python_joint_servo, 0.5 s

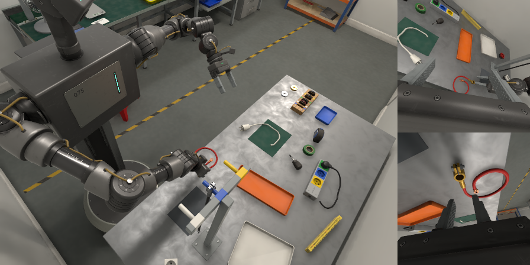R joints 74 -9 -110 74 -33 -13 91, 484 202 73, 14 56 -82, -97 25 0, 34. L joints -43 65 68 142 -65 -8 -51, 394 460 339, 78 -22 -59, 1 -93 36, 110. Torso joints 820. Base. Camera 724 -302 1087, -30 51 -80, 80 60 8
right.servo_j([1.294, -0.155, -1.921, 1.295, -0.581, -0.229, 1.586])
right.gripper.move(0.034)
left.servo_j([-0.743, 1.131, 1.181, 2.477, -1.141, -0.137, -0.894])
left.gripper.move(0.110)
torso.move(0.820)
base.move(0.000, 0.000, 0.000)

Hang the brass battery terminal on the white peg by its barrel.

right.servo_j([1.185, -0.239, -1.974, 1.068, -0.507, -0.164, 1.483])
left.servo_j([-0.743, 1.130, 1.179, 2.476, -1.140, -0.137, -0.896])
